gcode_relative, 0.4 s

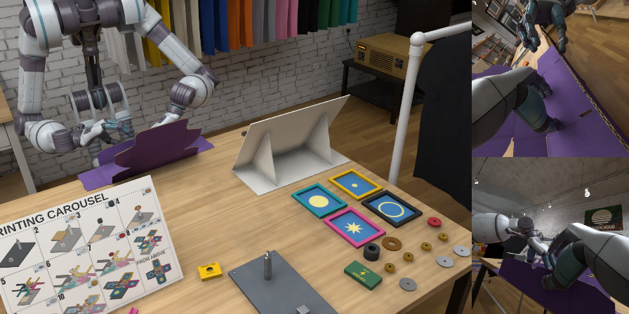R 559 -59 94, 40 80 -45, 50 22 84, 61, tips 18 16 153, 30 97 154, 6 97 155. L 652 53 23, 22 -3 -97, -8 100 -5, 67, tips 21 -14 153, 30 -101 155, 6 -102 154. Base. Camera 2092 -443 907, -74 42 -52, 52 85 -4

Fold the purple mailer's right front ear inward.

T1 G91 G1 X-59.4 Y-30.7 Z-6.2 A1.7 B8.2 C-0.8 S58.8
T1 M100 (thumb) 3.2 3.0 -0.3
T2 G91 G1 X0.0 Y0.0 Z0.0 A0.0 B0.0 C0.0 S71.5
T2 M100 (thumb) 0.6 1.2 -0.4
